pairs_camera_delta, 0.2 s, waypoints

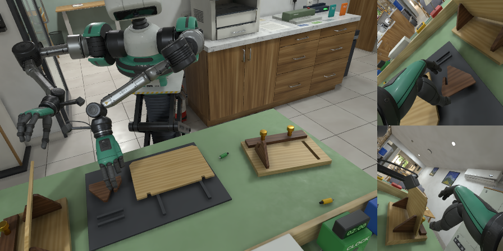R -481 50 816, 3 95 -32, -8 -31 -95, 75, tips 15 2 125, 24 92 126, 6 92 125, -10 40 66, -22 39 60. L -260 169 870, 8 83 56, -35 -50 79, 78, tips 15 0 124, 24 -93 125, 7 -93 125, -10 -40 66, -22 -39 59. Base. Camera 665, -8 -83 -55

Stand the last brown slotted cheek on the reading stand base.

R: position x=+0 y=+0 z=+0 grip=+1 thumb thumb_x=+0 thumb_y=+0 thumb_z=+0 index index_x=+0 index_y=+0 index_z=+0 middle middle_x=+0 middle_y=+0 middle_z=+0 ring ring_x=+0 ring_y=+0 ring_z=-1 little little_x=+0 little_y=+0 little_z=-1 | L: position x=+1 y=+14 z=+11 grip=-1 thumb thumb_x=+0 thumb_y=+0 thumb_z=+0 index index_x=+0 index_y=+0 index_z=+0 middle middle_x=+0 middle_y=+0 middle_z=+0 ring ring_x=+0 ring_y=-1 ring_z=-1 little little_x=+1 little_y=+0 little_z=+0 | base forward=+0 left=+0 turn_left=+0.0
